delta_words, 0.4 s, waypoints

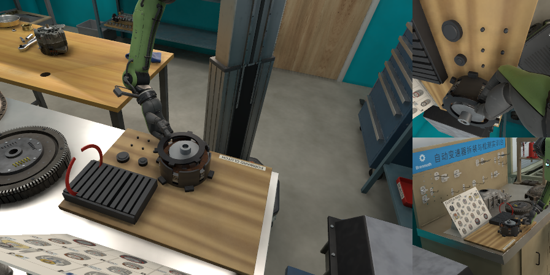R -80 527 591, 63 -4 -78, 5 100 -2, 0, tips 15 39 124, 17 54 125, 6 44 64, -10 41 58. Base. Camera 617, 5 66 75, 100 -7 0

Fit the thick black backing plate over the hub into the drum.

R right 10 up 3 near 8 tipaway 3t502521491i504479489m500501498r500501499 B500500500
